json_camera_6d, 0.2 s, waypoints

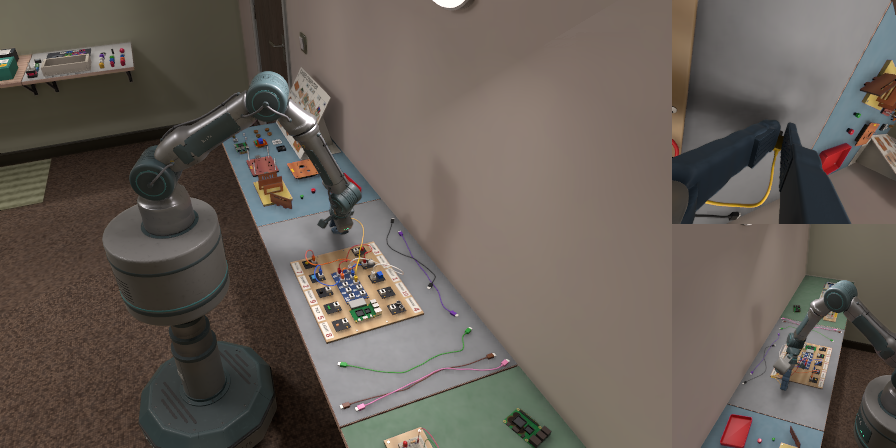R -4 5 1739, -13 34 93, -36 -89 27, 7. Base. Camera 1063, -3 -81 -58
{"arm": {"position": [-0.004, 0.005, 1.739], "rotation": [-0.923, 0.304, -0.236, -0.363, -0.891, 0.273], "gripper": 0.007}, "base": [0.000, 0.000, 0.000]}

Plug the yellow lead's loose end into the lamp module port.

{"arm": {"position": [-0.002, 0.008, 1.735], "rotation": [-0.846, 0.432, -0.313, -0.517, -0.807, 0.284], "gripper": 0.006}, "base": [0.000, 0.000, 0.000]}
